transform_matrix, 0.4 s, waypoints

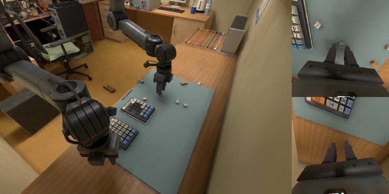R 348 -270 100, 0 1 -100, 87 49 0, 28. L 323 156 52, -1 0 -100, 5 100 0, 28. Base. Camera 526 -348 537, -35 61 -71, 85 52 2
right matrix: -0.494 0.869 -0.001 0.348 0.869 0.494 0.005 -0.270 0.005 0.002 -1.000 0.100; gripper: 0.028
left matrix: -0.999 0.051 -0.005 0.323 0.051 0.999 -0.003 0.156 0.005 -0.003 -1.000 0.052; gripper: 0.028
base: 0.000 0.000 0.000

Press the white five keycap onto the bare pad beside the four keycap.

right matrix: -0.494 0.869 -0.001 0.348 0.869 0.494 0.004 -0.270 0.004 0.001 -1.000 0.100
left matrix: -0.999 0.050 -0.004 0.324 0.050 0.999 0.001 0.161 0.004 0.000 -1.000 0.048
